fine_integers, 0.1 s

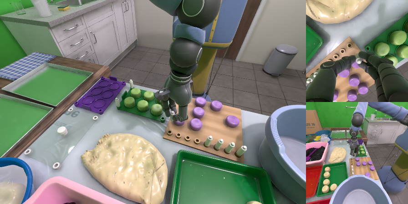R 768 -70 90, -4 -4 -100, -74 -67 6, 5, tips 0 -14 177, 15 13 178, -15 14 178. Camera 1119 -45 520, -66 -20 -72, -27 96 -2
76775,-7037,9013,28234,-12550,-355,464,0,-1373,17682,1517,1323,17826,-1517,1358,17779

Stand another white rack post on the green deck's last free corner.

75190,-10302,9192,28178,-12544,-439,0,0,-1004,17470,1517,932,17718,-1517,1115,17698
